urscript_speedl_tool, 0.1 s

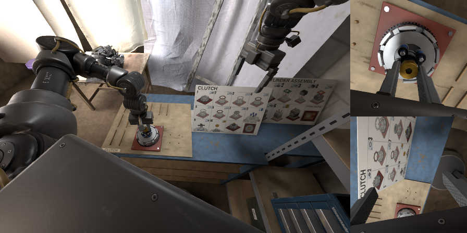R 280 271 392, 0 100 0, 36 0 -93, 110. L -165 553 347, 0 100 0, -100 0 -5, 29. Base. Head 24 52. Camera 674, 0 79 62, 100 0 0

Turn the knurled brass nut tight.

speedl(in_tool([0.000, 0.000, 0.000, 0.00, 0.00, 0.00]), a=5) # right
rq_move(0) # right
speedl(in_tool([0.000, 0.000, 0.000, 0.00, 0.00, -2.01]), a=5) # left
rq_move(165) # left
set_base([0.000, 0.000, 0.00])
set_head([0.00, 0.00])
